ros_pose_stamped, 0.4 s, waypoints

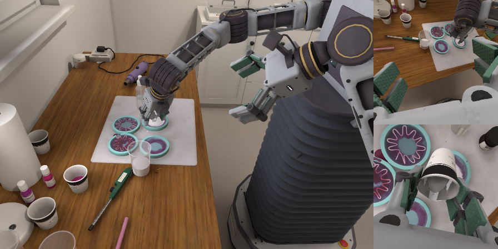R 684 -38 80, 20 -37 -90, -87 -49 0, 53. L 479 226 343, 65 -37 -66, -12 -92 38, 112. Camera 626 701 635, -7 -78 -63, -100 4 6
right_pose: {position: {x: 0.6844, y: -0.0375, z: 0.0797}, orientation: {x: 0.841, y: -0.494, z: 0.187, w: 0.112}}
right_gripper: {position: 0.0531}
left_pose: {position: {x: 0.4789, y: 0.2256, z: 0.3426}, orientation: {x: 0.912, y: 0.013, z: 0.354, w: 0.206}}
left_gripper: {position: 0.1120}

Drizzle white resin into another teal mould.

right_pose: {position: {x: 0.6904, y: 0.0239, z: 0.0729}, orientation: {x: 0.918, y: -0.319, z: 0.221, w: 0.075}}
right_gripper: {position: 0.0519}
left_pose: {position: {x: 0.4789, y: 0.2254, z: 0.3427}, orientation: {x: 0.912, y: 0.012, z: 0.354, w: 0.205}}
